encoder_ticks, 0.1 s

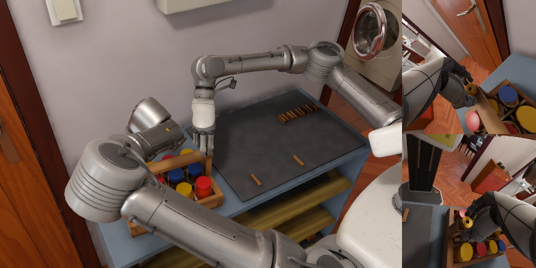R joints 94 36 -74 83 134 -79 -73, 593 23 180, 1 1 -100, -72 69 0, 38, tips 14 23 134, 26 77 136, 7 78 135, -11 44 71. L joints 112 60 -116 112 80 -83 135, 671 291 177, 1 -1 -100, -44 -90 1, 38, tips 14 -23 134, 26 -78 135, 7 -78 135, -11 -43 71. Torso joints 634. Base. Camera 18 555 944, 55 -49 -68, -65 -76 2
3120,2456,1209,2987,3571,1146,1216,38,14,23,134,26,77,136,7,78,135,-11,44,71,3321,2725,730,3317,2957,1107,3588,38,14,-23,134,26,-78,135,7,-78,135,-11,-43,71,634,0,0,2048

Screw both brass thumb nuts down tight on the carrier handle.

3129,2355,1231,2861,3563,921,962,38,14,23,134,26,77,136,7,78,135,-11,44,71,3314,2638,749,3180,3149,982,3780,39,14,-23,134,26,-77,135,7,-79,135,-11,-43,71,634,0,0,2048
